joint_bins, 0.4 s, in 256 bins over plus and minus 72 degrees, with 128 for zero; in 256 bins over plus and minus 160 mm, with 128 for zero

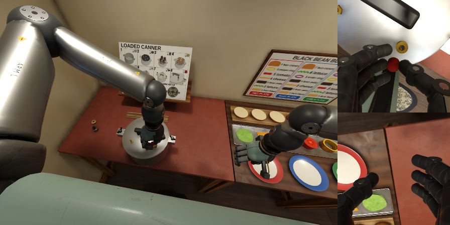R joints 108 64 -127 135 -69 -10 70, 355 -295 1008, 1 1 -100, 6 100 1, 45, tips 0 -30 145, 23 32 147, 0 32 147, -23 33 147. L joints 106 23 -120 127 -67 2 -55, 366 126 1019, -5 10 -99, 42 -90 -11, 13, tips 0 15 144, 23 -11 145, 0 -16 146, -23 -11 145. Torso joints 870. Base. Camera 128 12 1588, 59 10 -80, 16 -99 0

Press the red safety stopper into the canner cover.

128 128 128 128 128 128 128 92 128 128 128 128 128 128 128 128 128 128 128 128 125 126 127 122 129 127 124 1 128 128 128 128 128 128 128 128 128 128 128 128 128 128 128 128
